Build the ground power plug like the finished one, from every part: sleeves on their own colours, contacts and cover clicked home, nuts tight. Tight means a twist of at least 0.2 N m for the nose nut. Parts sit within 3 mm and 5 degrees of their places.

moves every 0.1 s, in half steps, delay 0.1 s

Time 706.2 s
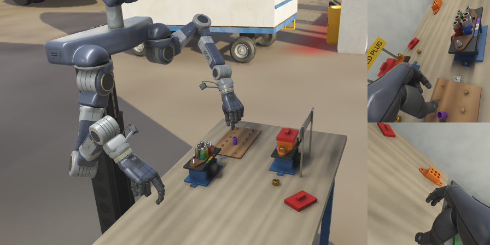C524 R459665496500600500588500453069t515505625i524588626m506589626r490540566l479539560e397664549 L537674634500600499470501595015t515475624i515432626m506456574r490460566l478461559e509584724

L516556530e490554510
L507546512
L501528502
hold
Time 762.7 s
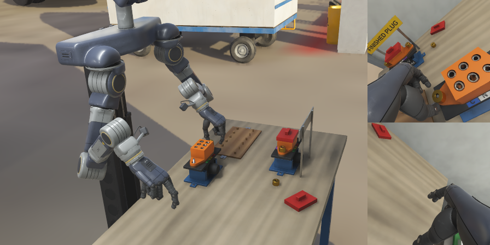C524 R469665491500600500589500454095t515492624i523602626m506602626r490540566l479539559e407664544 L518676606500600500412500547022t515480625i515429625m507457574r490459566l478461560e508657688

L454498502t500499500
L473498471
L473500458
L474500459t501500500i501506500e463534447
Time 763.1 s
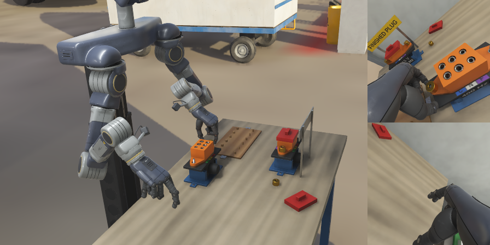C524 R469665491500600500589500454095t515492624i523602626m506602626r490540566l479539559e407664544 L510676605501600500411501546023t514477624i514422626m507457574r490459566l478461560e507658686

L511500460i502509500e462528461
L549500469i501505500e472516476
L545500504i500501500e497498511
L527500533i499499500
